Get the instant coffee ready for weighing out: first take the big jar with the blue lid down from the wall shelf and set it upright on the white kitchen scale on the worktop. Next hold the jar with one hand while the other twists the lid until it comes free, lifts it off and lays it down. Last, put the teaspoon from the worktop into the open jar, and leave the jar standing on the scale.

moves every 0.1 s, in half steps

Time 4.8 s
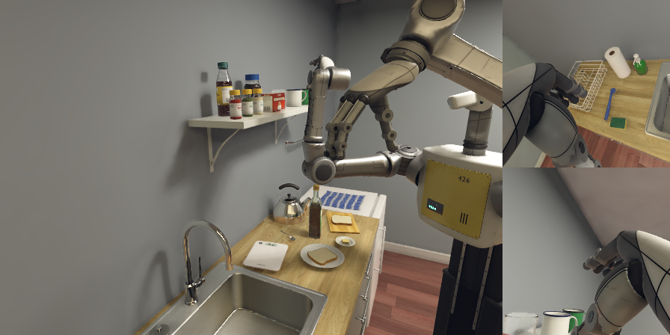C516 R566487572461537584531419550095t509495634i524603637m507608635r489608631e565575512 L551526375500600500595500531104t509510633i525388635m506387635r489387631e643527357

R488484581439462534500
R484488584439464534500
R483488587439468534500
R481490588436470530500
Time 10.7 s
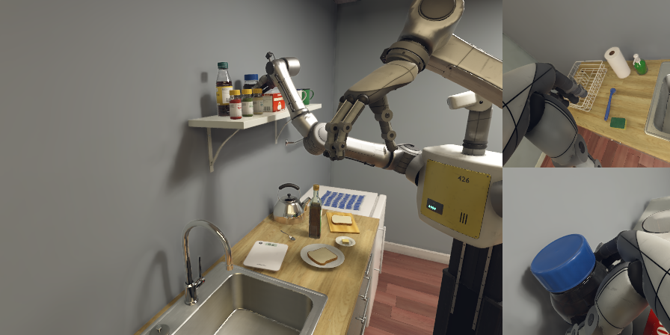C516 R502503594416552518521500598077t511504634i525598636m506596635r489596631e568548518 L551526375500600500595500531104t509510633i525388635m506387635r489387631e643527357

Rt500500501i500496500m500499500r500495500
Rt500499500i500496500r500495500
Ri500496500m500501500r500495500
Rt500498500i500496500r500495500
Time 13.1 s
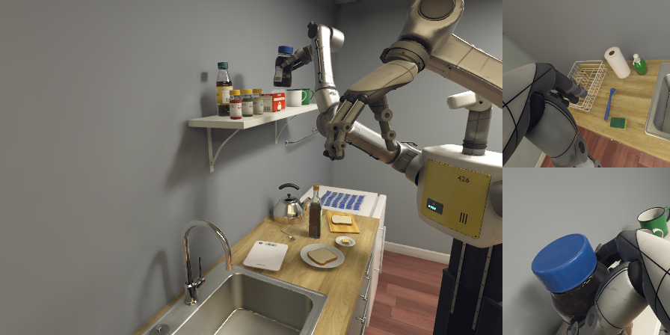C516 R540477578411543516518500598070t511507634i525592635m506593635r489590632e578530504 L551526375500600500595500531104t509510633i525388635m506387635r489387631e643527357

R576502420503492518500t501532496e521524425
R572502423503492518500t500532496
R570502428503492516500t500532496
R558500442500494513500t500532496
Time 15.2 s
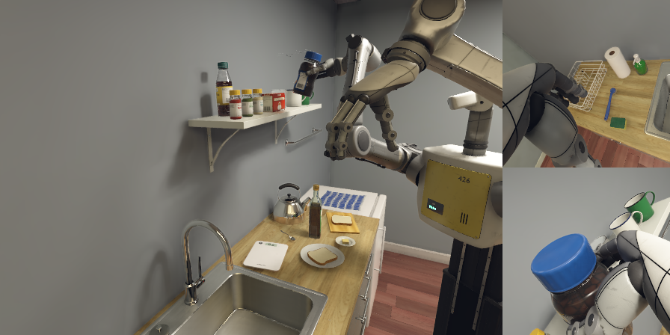C516 R560489553403524509510500600070t511507634i525592635m506593635r489589631e583544481 L551526375500600500595500531104t509510633i525388635m506387635r489387631e643527357

R494600481501500502500t499533496
R495602483501500502500t499533496e479618492
R495602483t499533496e476626505
R495600485499500503500t499533496e480628517 Le493504504
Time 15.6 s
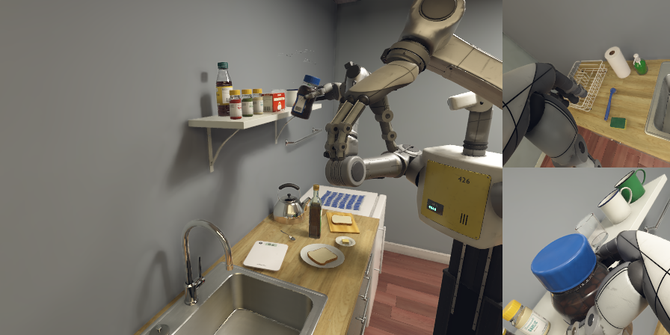C516 R557511548403522510510500600070t511507634i525592635m506593635r489589631e580568478 L551526374500600500595500531104t509510633i525388635m506387635r489387631e643528357

R495602485t499533496e485634526
R495600483t499533496e491638532
R495602483500498500500t499533496e500642540
R495602483501498502500t499533496e511644549
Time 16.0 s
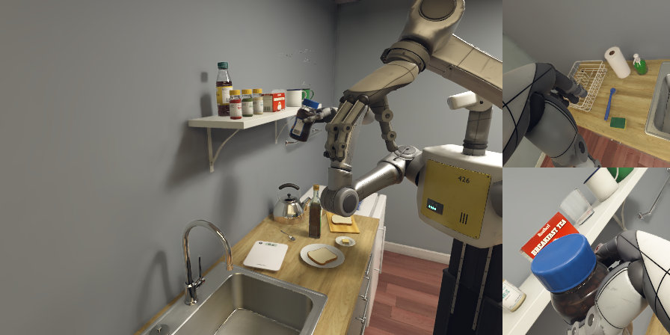C516 R556534544403520509509499600070t511507634i525592635m506593635r489589631e578597485 L551526374500600500595500531104t509510633i525388635m506387635r489387631e643527357

R495600483t499533496e526644544
R493600483499500503500t499533496e542642548
R495600483t499533496e555642550
R495600483t499533496e562636558
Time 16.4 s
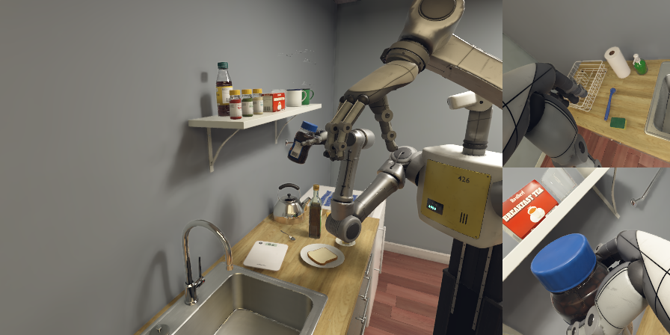C516 R554556540402518509510500600070t511507634i525592635m506593635r489589631e586627496 L551526375500600500595500531104t509510633i525388635m506387635r489387631e643527357

R493600483500498500500t499533496e574628563
R488602487500496500500t498533496e588618561
R483600493499492498500t498533496e586604574
R480598496501490496500t498533496e586590574
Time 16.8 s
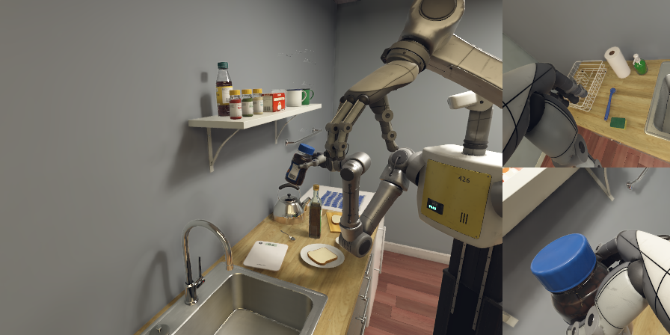C516 R550578537402518506506499600070t511507634i525592635m506593635r489589631e604653510 L551526374500600500595500531104t509510633i525388635m506387635r489387631e643527357

R475596499502488493500t498533496e588576567
R470596505501486491500t498533496e577562585
R465594509501482491500t498533496e562546611
R459590515503480489500t498533496e548532628
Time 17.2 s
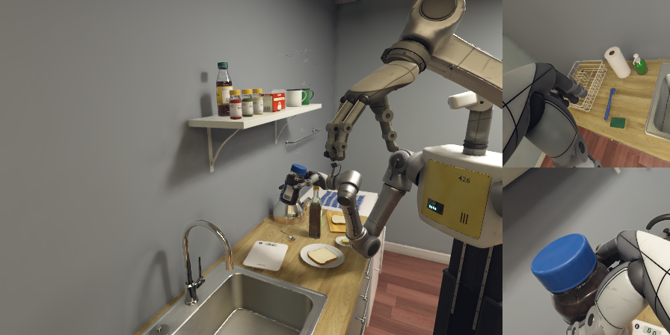C516 R542600537403524495494498600070t511507634i525592635m506593635r489589631e622667529 L551526374500600500595500531104t509510633i525388635m506387635r489387631e643527357

R454586521503478484500t498533496e543520610
R451584524503474482500t498532496e544512583
R447580525503472482500t498533496e540508569
R447578525505472484500t498533496e531500566
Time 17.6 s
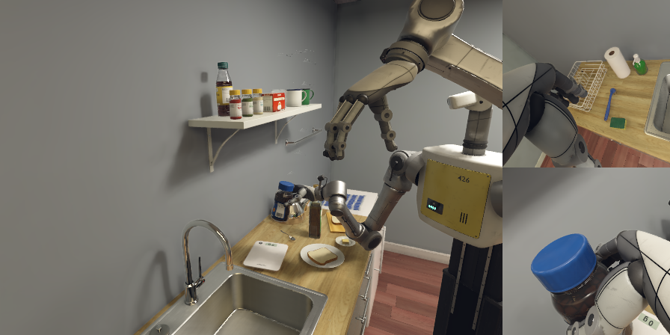C516 R531620541409536477475498597070t511507634i525592635m506593635r489589631e632671549 L551526375500600500595500531104t509510633i525388635m506387635r489387631e643527357

R446576527505474484500t498533496e522496564
R446576527505474482500t498533496e512490565
R448576527505474484500t498533496e508486560
R453578525504478486500t498533496e507488550
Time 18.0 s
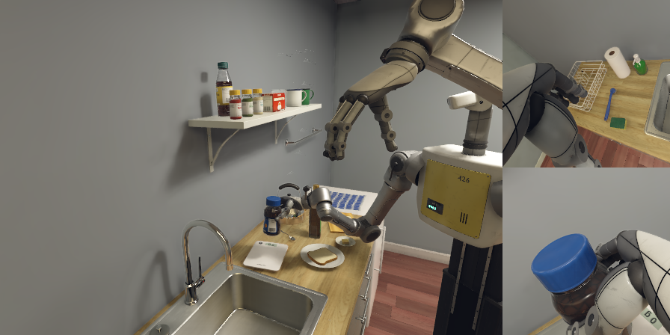C516 R520639545421548462456499590070t511507634i525592635m506593635r489589631e637669563 L551526375500600500595500531104t509510633i525388635m506387635r489387631e643527357

R464578519503484491500t498533496e511492534
R478576511503490495500t498533496e517500516
R491566505503494497500t498533496
R499550503502498499500t498532496
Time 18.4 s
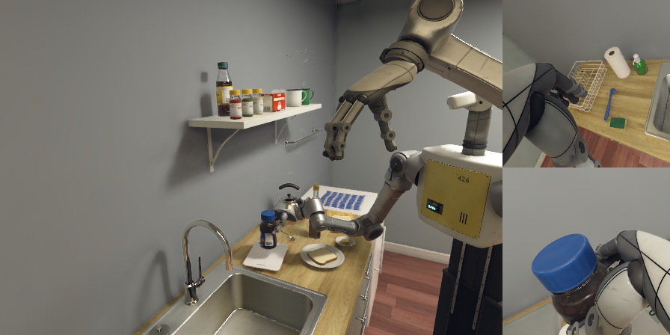C516 R516657547426552457450500586070t511507634i525591635m506593635r489589631e642669568 L551526375500600500595500531104t509510633i525388635m506387635r489387631e643528357

R501528502t498532496
Rt498533496
Rt497533496
Rt497532496
Rt497532496
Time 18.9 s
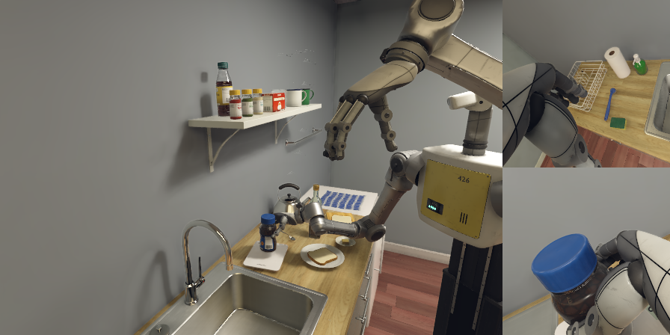C516 R515659547426551457450500587070t511507634i525591635m507593635r489589631e644670566 L551526375500600500595500531104t509510633i525388635m506387635r489387631e643527357

Rt497533496
Rt497533496
R501494497t497533496
R499494498t497533496
Rt497533496
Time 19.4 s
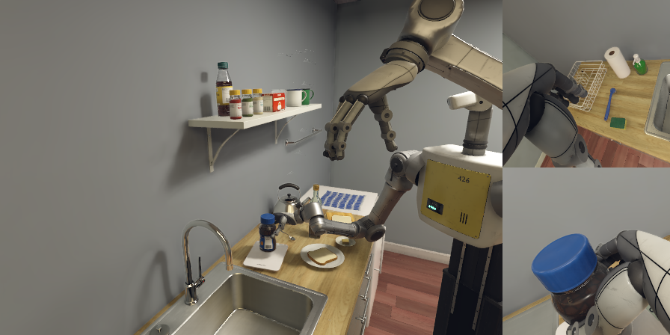C516 R515659547426552457450500587070t511507634i525591635m507593635r489589631e644670566 L551526375500600500595500531104t509510633i525388635m506387635r489387631e643528357

Rt497533496
Rt497533496
R504496499t497533496
R496508489t497533496
R488520481t497533496
R485526478t497533496
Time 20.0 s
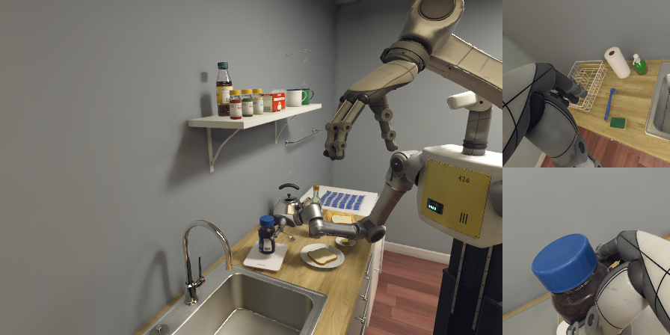C516 R513662545426551457450500587070t511507634i525591635m507593635r489589631e643670563 L551525375500600500595500531104t509510633i525388635m506387635r489387631e643527357

R490526482t497532496e490502482
R497520490t497533496e495502491
R501514497t497533496e498500494
R504506501t497533496e499500496
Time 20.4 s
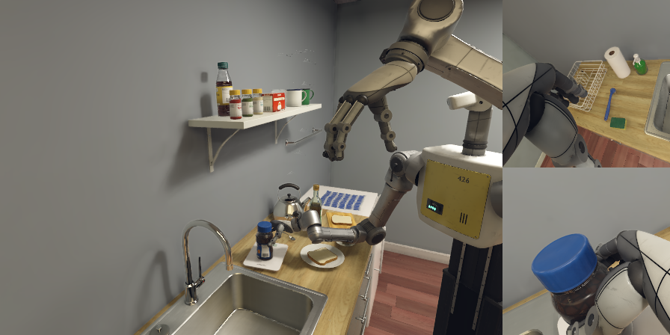C516 R511667542426551457450500587070t511507634i525591635m507593635r489589631e643671561 L551526375500600500595500531104t509510633i525388635m506387635r489387631e643527357

Rt497533496
Rt497532496
Rt497532496
R502500499t497525498i499486499m500492499r500496500
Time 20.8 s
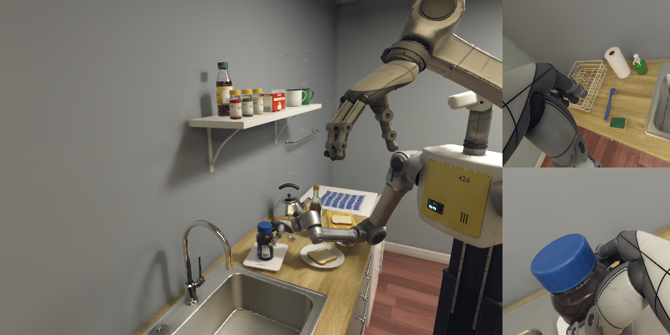C516 R511667542426551457450500587070t511507634i525591635m507593635r489589631e643671561 L551526375500600500595500531104t509510633i525388635m506387635r489387631e643527357

Rt499508500i500495500m500497500r500499500
R503498501t500499500i500501500m500501500r500501500
R503496501
Ri500501500m500501500r500501500
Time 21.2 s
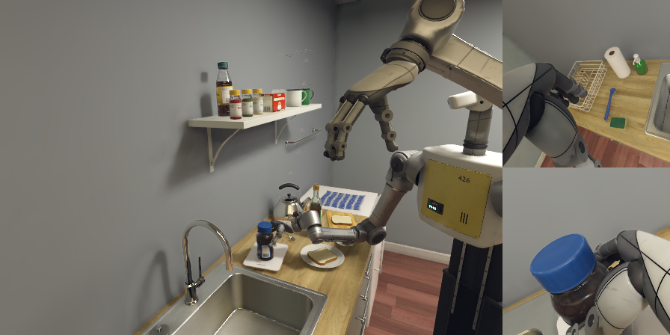C516 R511667542426552457450500587074t511504634i526593635m507594635r489590631e643671561 L551526375500600500595500531104t509510633i525388635m506387635r489387631e643528357

Rt500501500i500501500m500501500r500501500
R502494499t500498500i500503500m500503500r500503500
Rt499495500i500508500m500507500r500508500
Rt499495500i499507500m500505500r500510500
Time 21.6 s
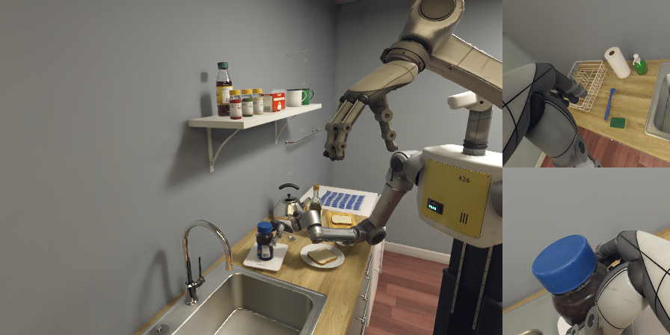C516 R511667542426552457450500587079t511502634i526596635m507598635r489594631e643671561 L551526375500600500595500531104t509510633i525388635m506387635r489387631e643527357

R503498501t500498500i499504500
Rt500501500
Rt500502500r499501500
hold
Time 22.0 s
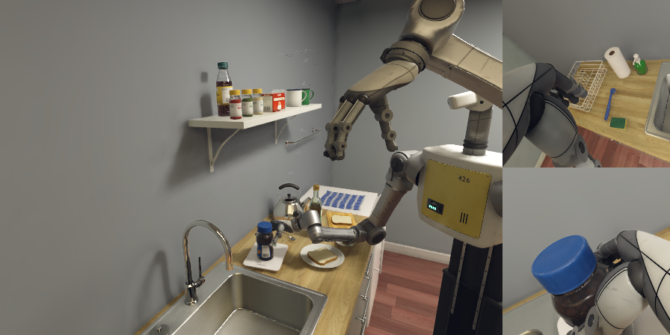C516 R511667542426552457450500587084t510500634i525601635m507601635r489601631e643671561 L551526375500600500595500531104t509510633i525388635m506387635r489387631e643527357

Rt500501500
R502500499
hold
hold
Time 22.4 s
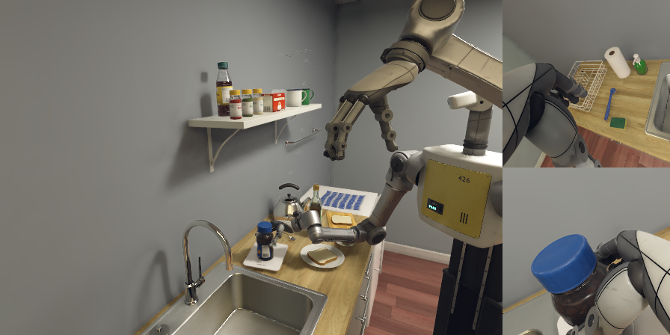C516 R511667542426552457450500587084t511501634i525601635m507601635r488601631e643671561 L551526375500600500595500531104t509510633i525388635m506387635r489387631e643527357

hold
R503498501
Lr500509501
Lr499540495
Li501500500r500566467
Lr500557446
